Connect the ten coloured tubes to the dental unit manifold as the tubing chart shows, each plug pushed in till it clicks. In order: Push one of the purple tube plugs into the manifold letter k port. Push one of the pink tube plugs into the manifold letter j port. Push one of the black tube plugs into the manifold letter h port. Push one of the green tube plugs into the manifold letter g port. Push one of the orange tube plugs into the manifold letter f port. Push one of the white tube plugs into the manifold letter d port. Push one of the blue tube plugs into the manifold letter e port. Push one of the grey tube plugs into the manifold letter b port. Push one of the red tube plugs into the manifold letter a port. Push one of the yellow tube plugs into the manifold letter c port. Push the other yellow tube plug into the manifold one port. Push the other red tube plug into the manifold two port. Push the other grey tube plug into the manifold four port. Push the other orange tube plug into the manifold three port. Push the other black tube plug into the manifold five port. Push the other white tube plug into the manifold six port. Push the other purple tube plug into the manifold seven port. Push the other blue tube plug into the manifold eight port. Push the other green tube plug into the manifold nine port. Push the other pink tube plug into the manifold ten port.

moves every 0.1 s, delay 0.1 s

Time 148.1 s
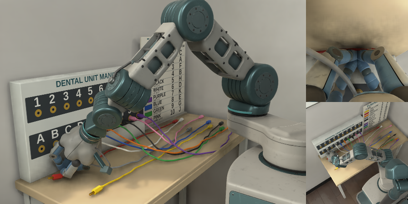C513 R439593448446574539416452474000t500491657i509500657m500509654r491500655e521493434

R518500487
R517500488
R515501489
R512501491
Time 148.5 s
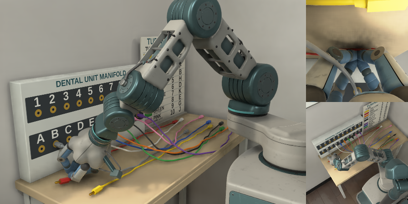C513 R446592443446574539416452474000t500491657i509500657m500509654r491500655e524491431

R509500494
R505497497t500520486i469500476m500477483r525500482
R501492499t500506493i487500488m500491493r510500492
R500490500t500489500i508500498m500509502r491500501
